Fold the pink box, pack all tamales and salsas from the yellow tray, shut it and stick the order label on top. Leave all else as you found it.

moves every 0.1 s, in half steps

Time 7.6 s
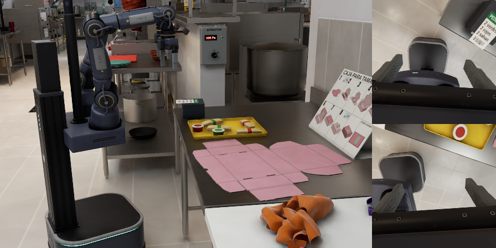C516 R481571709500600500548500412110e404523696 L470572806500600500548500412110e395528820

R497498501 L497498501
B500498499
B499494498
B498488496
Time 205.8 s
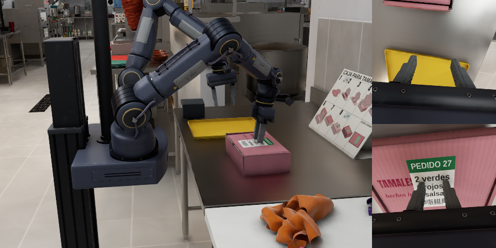C516 R563622602487599498515500401031e525526552 L538600652513599502402514486060e471500682

R433494489504500479500e456446473
R439508491504500483500
R472522496
R494520498
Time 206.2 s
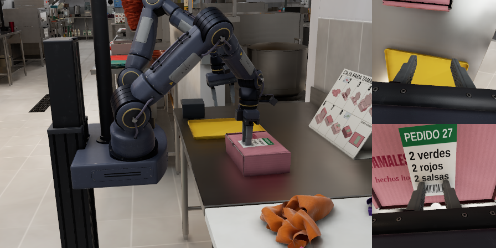C516 R553624601497600499515500401031e519519549 L538600651514599502402514486060e471500681

R498508499500500500500
hold
hold
R501470496500500500505
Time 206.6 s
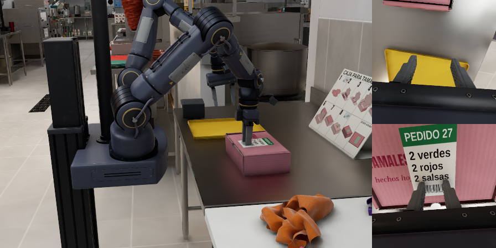C516 R553623600497600499515500401030e519518549 L538600651514599502402514486060e471500681

R502436487500500500510
R505432463
R511452436499500502515
R515464419
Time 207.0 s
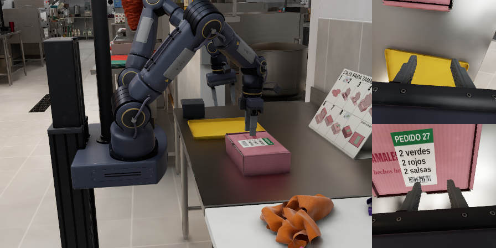C516 R555611590497600499515500401046e512513542 L538600651514599502402514486060e471500681

R518470416500500500505
R516474415
R518474416500500500505
R519472414
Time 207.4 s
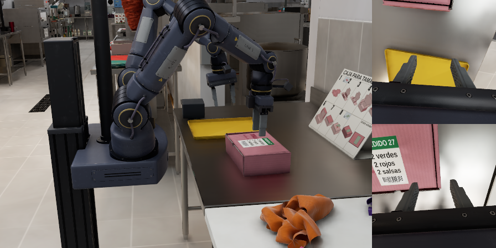C516 R559605572497600500515500401055e505510532 L538600651514599502402514486060e471500681

R518474416500500500505e478498461
R516474415
R516474422
R509484453
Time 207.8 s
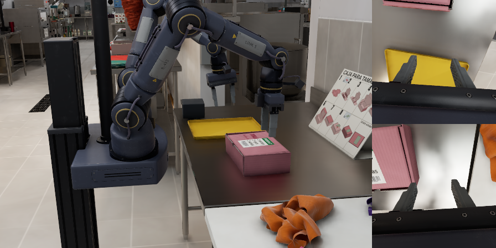C516 R563600554497600500515500401060e500509524 L538600651514599502402514486060e471500681

hold
R497500501
hold
hold
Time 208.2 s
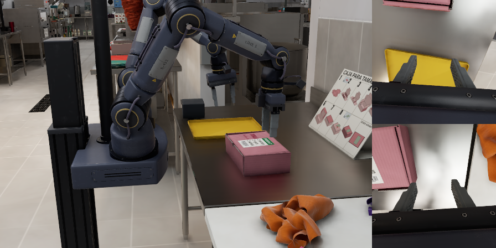C516 R563600554497600500515500401060e499509524 L538600651514599502402514486060e471500681

hold
R499498502
hold
hold
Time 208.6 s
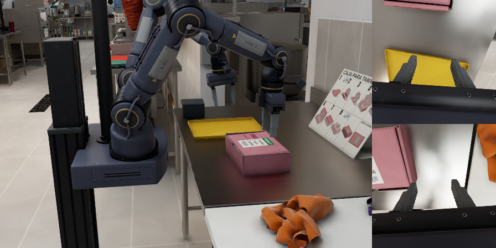C516 R563599554497600500515500401060e500509524 L538600651514599502402514486060e471500681

hold
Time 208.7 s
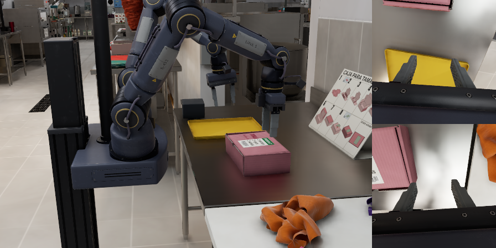C516 R563599554497600500515500401060e500509524 L538600651514599502402514486060e471500681

hold
hold
hold
R497498501
done
